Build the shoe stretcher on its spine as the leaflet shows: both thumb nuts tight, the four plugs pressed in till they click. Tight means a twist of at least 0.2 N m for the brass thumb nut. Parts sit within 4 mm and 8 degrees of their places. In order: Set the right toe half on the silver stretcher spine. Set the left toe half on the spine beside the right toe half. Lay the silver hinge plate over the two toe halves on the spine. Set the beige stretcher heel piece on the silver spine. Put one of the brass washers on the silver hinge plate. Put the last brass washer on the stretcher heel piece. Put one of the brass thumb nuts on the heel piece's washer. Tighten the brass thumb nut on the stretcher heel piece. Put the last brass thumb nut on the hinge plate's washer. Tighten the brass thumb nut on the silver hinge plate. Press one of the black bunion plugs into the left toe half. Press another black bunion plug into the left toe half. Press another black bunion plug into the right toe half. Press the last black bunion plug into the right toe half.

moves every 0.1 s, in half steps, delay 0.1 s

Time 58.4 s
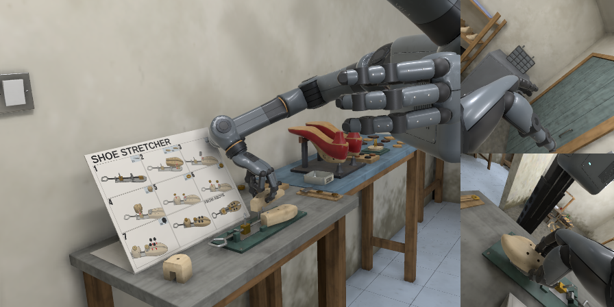C512 R518596544504600503583498444027t517526623i526570624m506569624r487542557e566528592 L536506370411505545545499589096t517513622i529394623m506393625r482393621e551456427

R500510500
R500510500
R499512502
R499512502
R500510500
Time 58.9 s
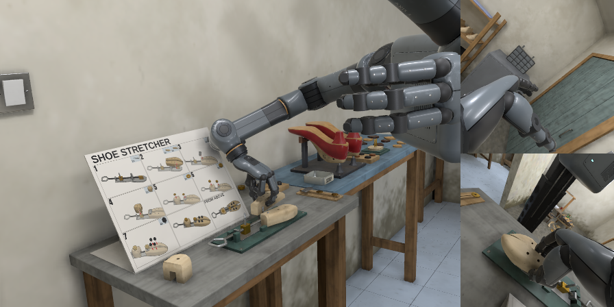C512 R518598544504600503583498445027t517526623i526570624m506569624r487542557e566529591 L536506370411505545545499589096t517513622i529394623m506393625r482393621e551456427

R500510500
R500510500
R498508499
hold
R499498502
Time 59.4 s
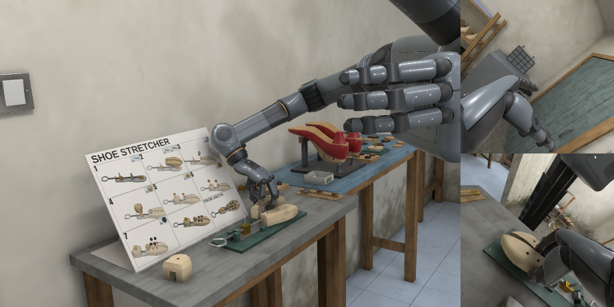C512 R518601544504600503583498444027t517526623i526570624m506569624r487542557e565531590 L536506370411505545545499589096t517513622i529394623m506393625r482393621e551456427

hold
hold
hold
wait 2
Rt502515496i499491498m500493497r500501500
Rt500501500i500499500m500499500r500501500
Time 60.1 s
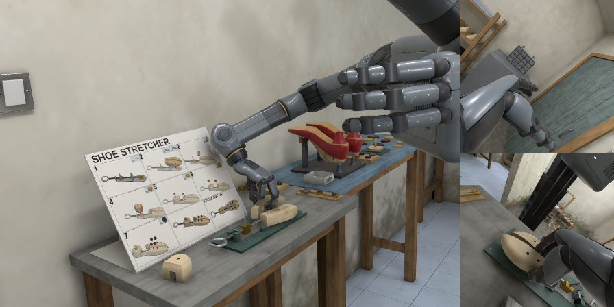C512 R518601544504600503583498444027t517526623i526570624m506569624r487542557e566530591 L536506370411505545545499589096t517513622i529394623m506393625r482393621e551456427

Rt500499500i500501500m500501500r500499500
Rt500499500i500502500m500502500r500499500
Rt500499500i500502500m500502500
Rt500499500i500502500m500502500
R501500498t500498500
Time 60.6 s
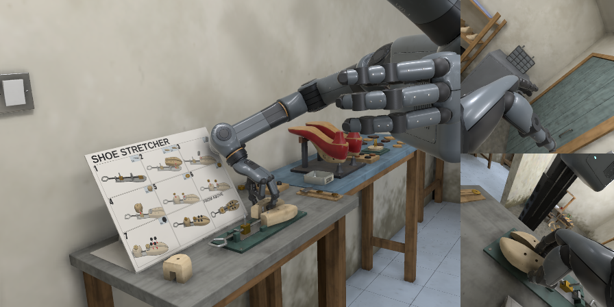C512 R518601544504600503583498444033t516523623i526573625m506572624r487542557e566530591 L536506370411505545545499589096t517513622i529394623m506393625r482393621e551456427

Rm500500499
R500494500t500498500i500499500m500499500r500500502
R500482500r500499504
R501472498499502502500t501501500m500501501r500499510
R501468492499510502500t501506500i500498500m500499500r500499507
R502474486499520502500t500503500i500497500m500497500r500500506
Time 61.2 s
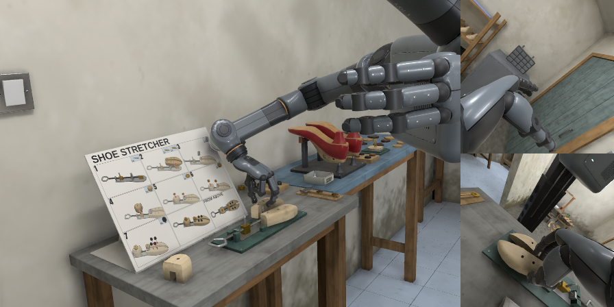C512 R518597544504600502583498444035t516521623i526573625m506572625r487540561e566529591 L536506370411505545545499589096t517513622i529394623m506393625r482393621e551456427

R502486481499530502500t500503500i500498500r500500501
R501498477497534501500t500500501m500499500r500500501
R501500477497536501500t500501500i500499500m500499500
R501500477499534502500t500505499i500497499m500498499r500500499
R501502477498532504500t500503500i500496500m500496500r500500501
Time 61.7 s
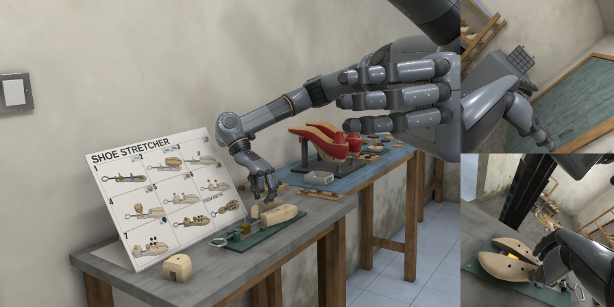C512 R519594539503600501565499424029t517525624i526570625m506570625r487540567e571528595 L536506370411505545545499589096t517513622i529394623m506393625r482393621e551456427

R503508484497524503500t500502500i500499500m500499500r500500499
R501518492497514501500t500505499i500499500m500498500r500500499
R500526496t500501500i500498500m500498500r500500501
R500530500500502500500t500503500i500498500r500500501
R500524500t501505499i500497499m500497499r500500498
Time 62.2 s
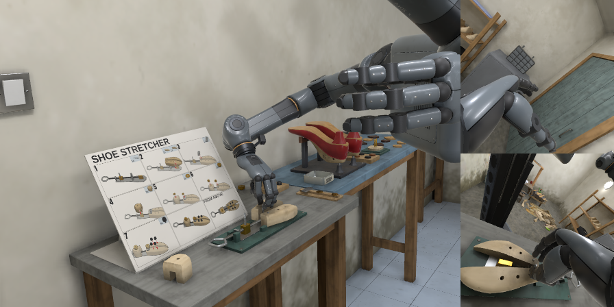C512 R519597535501600500549499413020t517530623i525567624m506566624r487540566e574529596 L536506370411505545545499589096t517513622i529394623m506393625r482393621e551456427

Rt501510497i500495499m500495498
R502500501t500508498m500496499
R502482501500498500500t500500499i500501500m500502500r500500501
R501472503500494500500t499489502i501507501m500507502r500500502
R506480507500488500500t499480502i501514501m500514501r500500503
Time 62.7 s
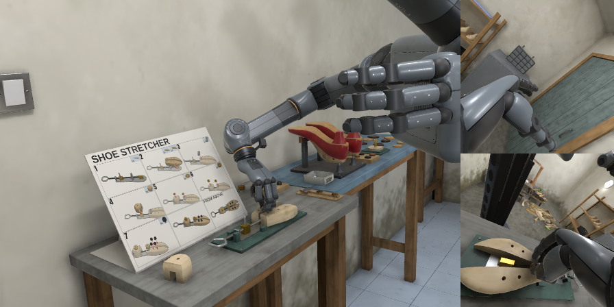C512 R519598535501600500549499413008t517537621i525562623m506562623r487540564e574529596 L536506370411505545545499589096t517513622i529394623m506393625r482393621e551456427

R510494511498484499500t500489502i501506501m500506501
R512502514500482500500t500490500i501507500m500507500r500500501
R510504513500480500500t500497500i500501500m500501500
R510504513500480500500t500493500i501507500m500507500
R510504513500480500500t500497500i500503500m500503500
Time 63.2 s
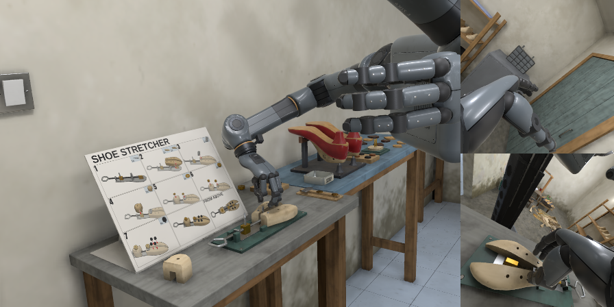C512 R521596538501600499562499421037t517520623i526574624m506574624r487540567e574528596 L536506370411505545545499589096t517513622i529394623m506393625r482393621e552456427

R512504512500480500500t500492500i501508500m500508500
R510508511500482500500t500497500i500503500m500503500
R509518510500484500500t500492500i501507500m500508500
R506528507500490500500t500489500i501511500m500511500
R503536503500496500500t500484500i501515500m500515500
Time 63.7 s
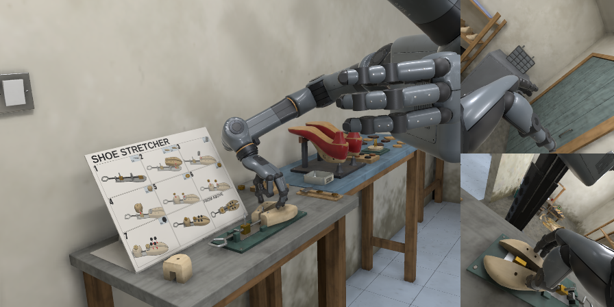C512 R524599541501600499575499434052t517513623i527581625m506581624r487540567e573528596 L536506370411505545545499589096t517513622i529394623m506393625r482393621e552456427

R501538503t500493501i500503500m500500501
R504538502t501501500i500502500m500498500
R500524504503500503500t500506500i499493501m500494500
R498508504t501507500i499494501m500497500
Rt501508501i499493501m500497500
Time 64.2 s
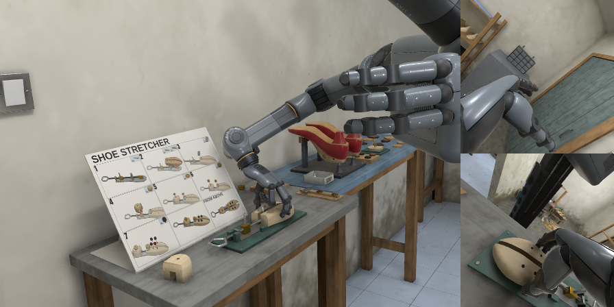C512 R524605541502600499576498435075t516500623i528593624m506590625r487540567e572531594 L536506370411505545545499589096t517513622i529394623m506393625r482393621e552456427

Rt501508501i499491501m500496500
Rt501509500i499491500m500496499
Rt501511500i499490500m500495499
Rt502512500i499490500
Rt502513501i499489501
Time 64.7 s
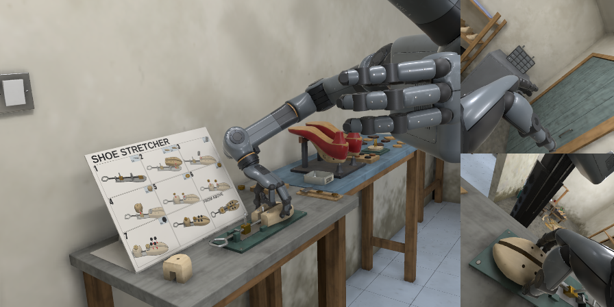C512 R524605541501600499576499435074t516500623i528592624m506590624r487540567e572531595 L536506370411505545545499589096t517513622i529394623m506393625r482393621e552456427

Rt502513501i499488501m500495500
Rt502514501i499487501m500494500
Rt502515501i499486501
Rt503517500i499485500
Rt503518500
Rt503519500i499484500m500494500
Ri498483500
Rt503520500m500493500
Rt503521500i498482499m500493499
Rt503522500i498481499
Rt503523500
Rt504524499i498480499m500493499
Rt504525499
Rt504526499i498479499
Rt504527499i498478499m500492499
Rt504528499
Rt504529499i498477499
Rt504526500i498480500m500496500
Rt504520502i499486502m500502501
Rt504518503i499487503m500506501
Rt504516503i499489503m500507500
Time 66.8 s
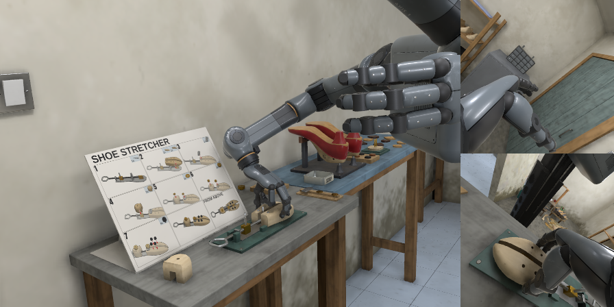C512 R524605541501600499576499435074t516501624i528593625m506591625r487540567e572531595 L536506370411505545545499589096t517513622i529394623m506393625r482393621e552456427

Rt504514502i499489502m500507499
Rt504512502i499490502
R502502501t504511502i499491502
R502498501t503509501i499492501m500501500
R502490501t503508501i499492501
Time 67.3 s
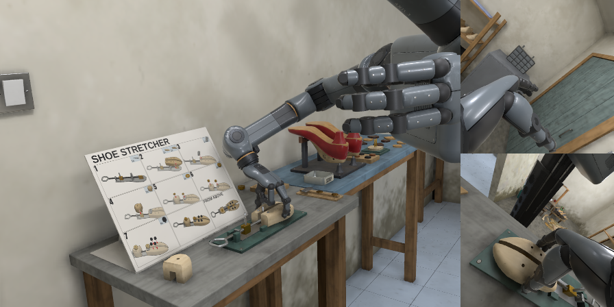C512 R524604541501600499576499435078t518502626i528594627m506599624r487540567e572531595 L536506370411505545545499589096t517513622i529394623m506393625r482393621e551456427

R502468501t502507500i499493500
R502444501501502503500t501505500i499494500
R503448503t500502499i500497499
R508464508503504503500t498491498i501507498
R524476536505508509500t497488498i501510498
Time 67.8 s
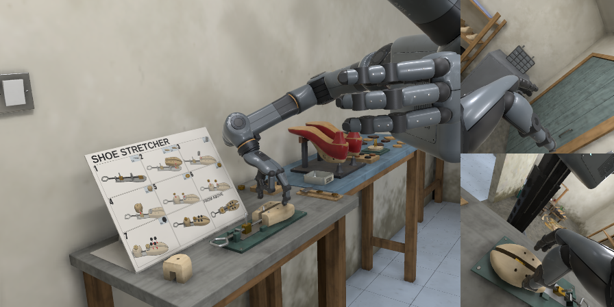C512 R525594542499600501575501434071t520506625i527589626m506599624r487540567e574526597 L536506370411505545545499589096t517513622i529394623m506393625r482393621e551456427

R542484568505510513500i501509499
R558492588505510513500
R564496599505510513500
R565500602502510510500t500499500
R562506603500512504500
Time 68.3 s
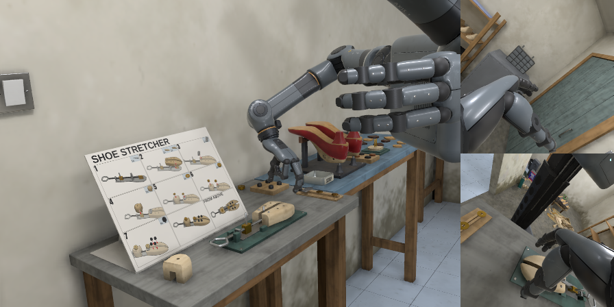C512 R538591563488599506568513428087t517495624i528599625m506599624r487540567e593507604 L536506370411505545545499589096t517513622i529394623m506393625r482393621e551456427

R561510602499512497500
R560514604495510491500
R560520604492510488500
R557524596493512486500
R542532570494510489500
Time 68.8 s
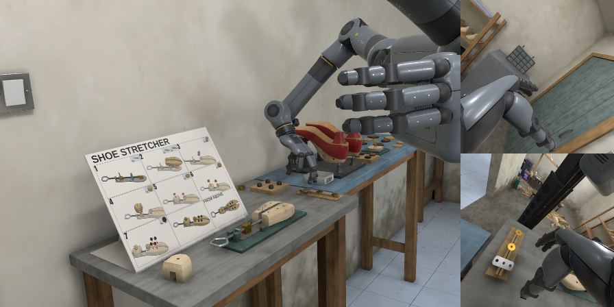C512 R555595591494600503560506420088t517495624i528599625m506599624r487540567e602488602 L536506370411505545545499589096t517513622i529394623m506393625r482393621e551456427

R526536542495506491500
R512526518499504493500
hold
hold
hold
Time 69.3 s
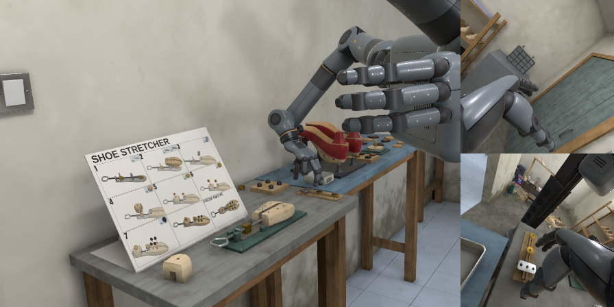C512 R560601599500600500556500417088t517495624i528599625m506599624r487540567e602493604 L536506370411505545545499589096t517513622i529394623m506393625r482393621e551456427

hold
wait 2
Rt500499500i500501500m500495500
Rt500497500i500503500m500474494
Rt500495499i500505500m500452474
Rt500494498i500505499m500453457
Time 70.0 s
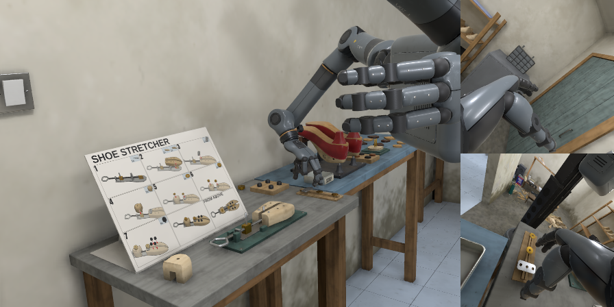C512 R560601599500600500557500418086t517493624i528600625m506591624r487540567e602493603 L536506370411505545545499589096t517513622i529394623m506393625r482393621e552456427

Rm500471462
hold
Rm500497493
Rm500499494
Rm500500495
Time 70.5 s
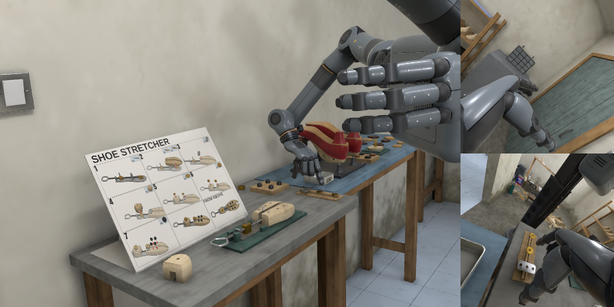C512 R560601599500600500556500417070t517488622i529604624m506544580r487540567e602493603 L536506370411505545545499589096t517513622i529394623m506393625r482393621e551456427

hold
hold
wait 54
R501504498497498501500t500509502i500498501
R502510496t500515502i499492501
R502514496498498499500t500517498i499488501
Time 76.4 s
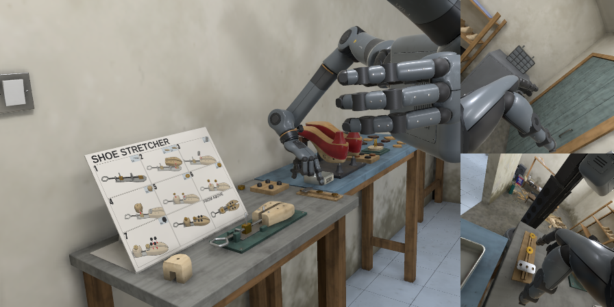C512 R560601599500600499557500418069t517489622i529604624m506544575r487540567e602494604 L536506370411505545545499589096t517513622i529394623m506393625r482393621e551456427

R501514498t500513493i499488499
R500514500t500512487i499490494
R500514500t500511487i499489488
R500514500t500511491i499488486
R500512500t500510495i499489489
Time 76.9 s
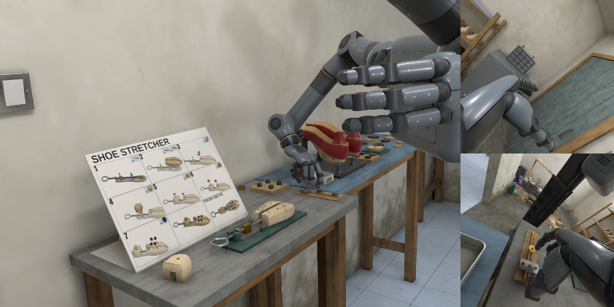C512 R560605598500600499558499418035t517512612i527585620m506544575r487540567e602497604 L536506370411505545545499589096t517513622i529394623m506393625r482393621e551456427

R500506500t500508499i499490495
Rt501502499i500498499
Rt501505499i500498499m500500499r500500499
Rt500498500i500498500m500501500r500500499
Rt500501500i500495500m500500501r500500499
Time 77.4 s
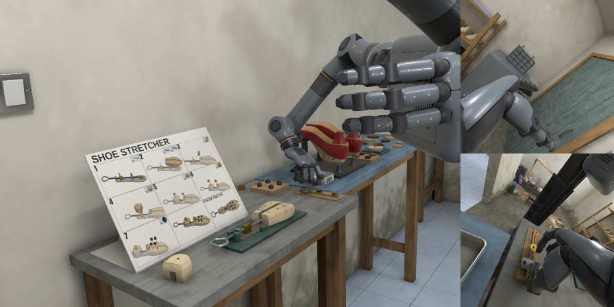C512 R560607598500600499558499418020t518522607i526573609m506544575r487540567e602499605 L536506370411505545545499589096t517513622i529394623m506393625r482393621e551456427

Rt500501500i500495500m500500501r500500501
Rt500501500i500499500r500500501
Rt500506498i499494497m500500498r500500499
Rt499500500i500499500m500500499r500500499
Rt500501499i500497499
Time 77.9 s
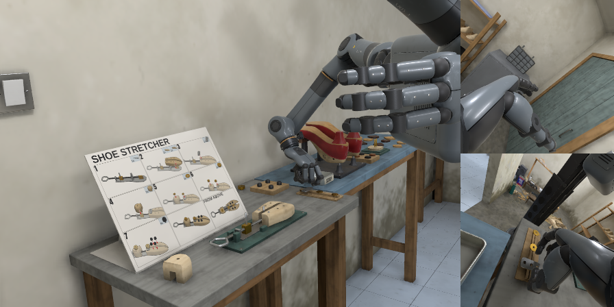C512 R560606598500600499558499418015t518525607i526568609m506544575r487540567e602499605 L536506370411505545545499589096t517513622i529394623m506393625r482393621e551456427

R500502500t501506499i500493498m500500498r500500498
R500514500t500500501i500499500m500500501r500500501
R500524500i500503501
R500522500
R500516500i500503501
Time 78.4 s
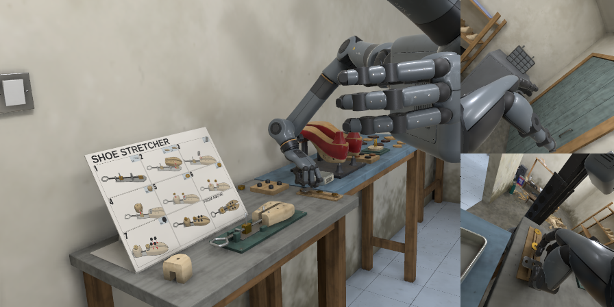C512 R560609598500600499558499418010t517527607i526564608m506544574r487540566e601501605 L536506370411505545545499589096t517513622i529394623m506393625r482393621e551456427

hold
hold
hold
R500502500
hold
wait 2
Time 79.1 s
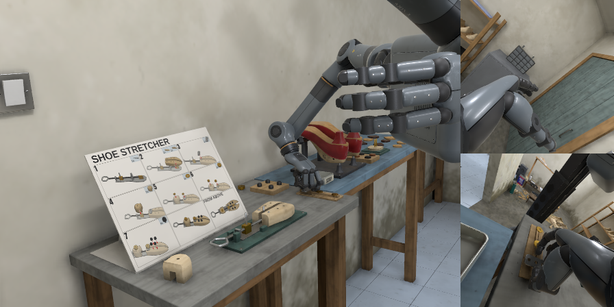C512 R560611598500600499558499418013t517526607i526567609m506544575r487540567e601503605 L536506370411505545545499589096t517513622i529394623m506393625r482393621e551456427

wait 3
Rt500502500i500498500
Rt500505500i500495500
hold
R500502500i500495500
Ri500496500
Rt500498500i500499500
Rt501500499i500497499m500500498r500500498
Rt501501499m500500497r500500497
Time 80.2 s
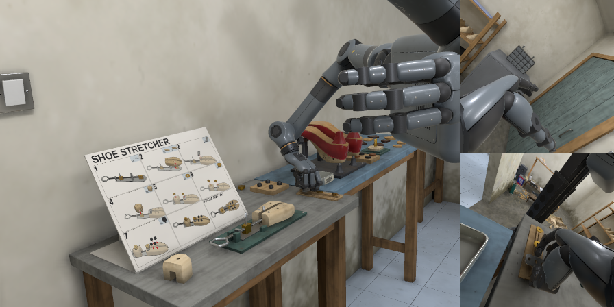C512 R560611598500600499558499418007t517529608i525562609m506544575r487540567e601503605 L536506370411505545545499589096t517513622i529394623m506393625r482393621e551456427

Rt501503499i500496499
Rm500500497r500500497
Rm500500497r500500497
Rt500504499m500500497
R500494500m500500497r500500497
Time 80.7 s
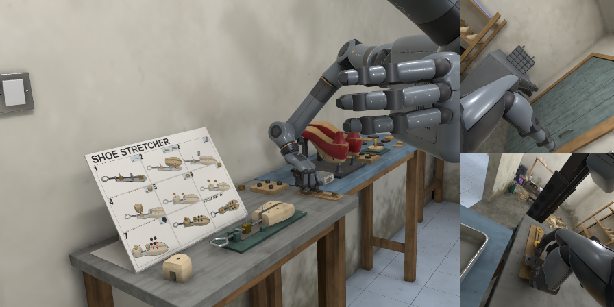C512 R560611598500600499558499418007t518529607i525562609m506544571r487540562e601503605 L536506370411505545545499589096t517513622i529394623m506393625r482393621e551456427

R500480500
R500456500501492503500m500500497r500501498
R499438497502482505500
R492430483505468509500
R484432467509456510500i500496498m500501498r500501499
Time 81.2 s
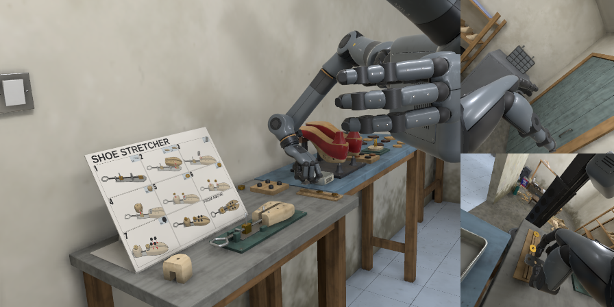C512 R560603598498600500563501422007t517529607i525561609m506544567r487541559e602495604 L536506370411505545545499589096t517513622i529394623m506393625r482393621e551456427

R467452440510448511500
R451474416512444512500
R442486403513444510500
R440490400513444506500
R439494400513446501500
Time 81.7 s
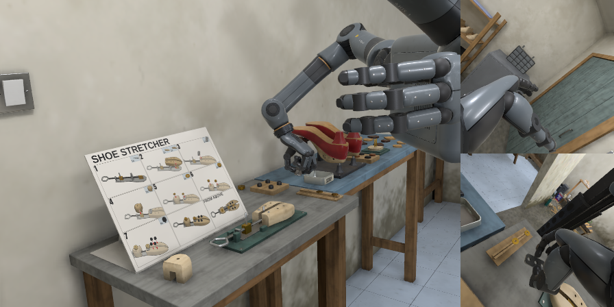C512 R549592581486599506591515462007t517529608i525561609m506545565r487542558e600493603 L536506370411505545545499589096t517513622i529394623m506393625r482393621e552456427

R438498401512446498500
R438500401508446492500
R437504399506444487500e382584449
R437508399502444486500e372544432
R440510402501446483500e377508426
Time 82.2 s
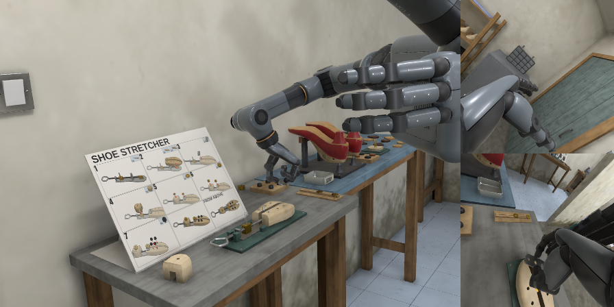C512 R532591554487599506598512514007t517529607i525561609m506545565r487542558e576523598 L536506370411505545545499589096t517513622i529394623m506393625r482393621e552456427

R450514420498450484500e397494425
R461520440497456488500e425488437
R476524464495468491500e452488455
R488522482495480496500e472490473
R496514494498490499500e486488487
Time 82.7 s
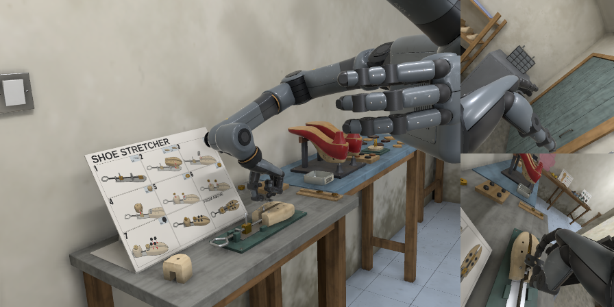C512 R520596534499600501584500554007t517529608i525561609m506545565r487542558e551523580 L536506369411505545545499589096t517513622i529394623m506393625r482393621e552456427

Re494486498
hold
Re496488498
hold
hold
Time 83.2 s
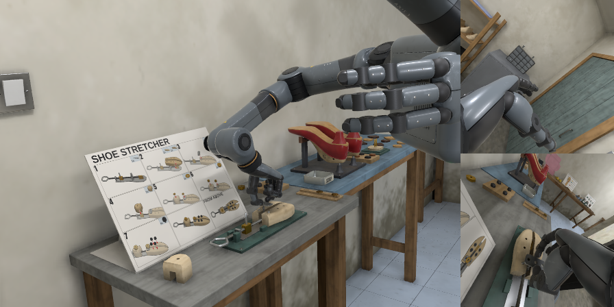C512 R520598534500600500582500558007t517529608i525561609m506545565r487542558e549519579 L536506370411505545545499589096t517513622i529394623m506393625r482393621e552456427

hold
R499502502501496498500
R497504501505488498500
R497508501507486499500e484488482
R498510499504492500500e487486486
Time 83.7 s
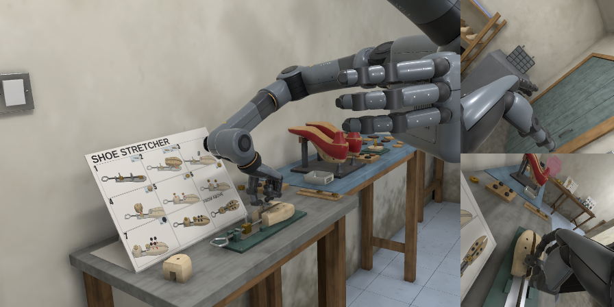C512 R519599534501600502579498561008t517529608i525561609m506545565r487542558e548519578 L536506370411505545545499589096t517513622i529394623m506393625r482393621e552456427

R498510499502496501500e494496493
R500510500e497500497
R502510501
R500510500
R500512500
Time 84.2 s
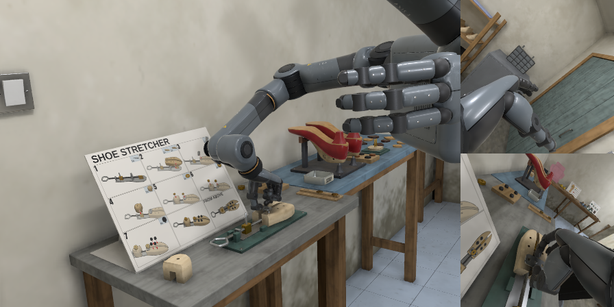C512 R519601534500600504576497565008t517529608i525561609m506545565r487542558e546518575 L536506370411505545545499589096t517513622i529394623m506393625r482393621e552456427

R500512500
R500508500
R500498500
hold
hold
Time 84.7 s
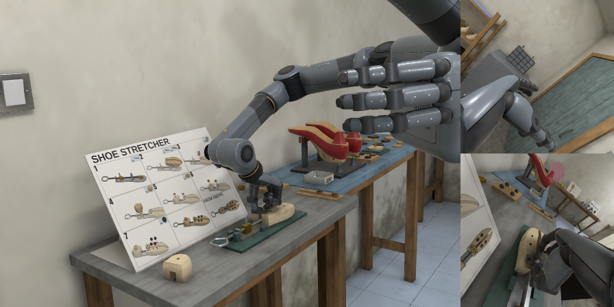C512 R519603534501600504576497565008t517529607i525561609m506545565r487542558e545519575 L536506370411505545545499589096t517513622i529394623m506393625r482393621e552456427

hold
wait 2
Ri500497499
R502500501t500501500i500499500
Rt500499500i500501500
Rt500498500i500502500
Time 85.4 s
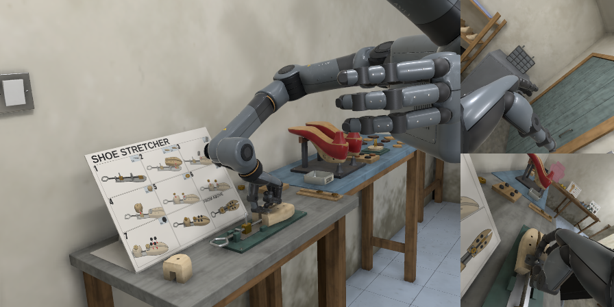C512 R519603534501600504576497564008t517529608i525561609m506545565r487542558e545518575 L536506370411505545545499589096t517513622i529394623m506393625r482393621e552456427

R500500500t500497500i500503500
Rt500497500i500505500m500499504r500499503
Rm500499507r500499505
Rm500499507r500498506
Rm500500506r500499505
